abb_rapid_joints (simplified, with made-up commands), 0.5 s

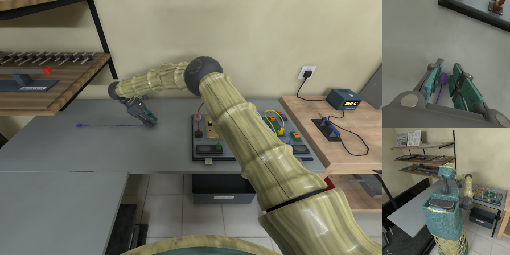R joints 102 -4 52 58 -73 -96 -26, 864 41 891, -11 -55 -83, -98 19 0, 24. Torso joints 632. Base. Head -12 42. Camera 132 -18 1487, 72 -16 -67, -21 -98 0
MoveAbsJ [101.6,-4.1,52.0,57.6,-72.7,-96.4,-26.2], v10, fine, tool0;
g_MoveTo 24.1;
Set_torso [632.1];
Set_base [0.0,0.0,0.0];
Set_head [-12.4,42.4];

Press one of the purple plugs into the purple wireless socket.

MoveAbsJ [101.6,-4.2,51.7,57.7,-72.5,-96.1,-26.1], v10, fine, tool0;
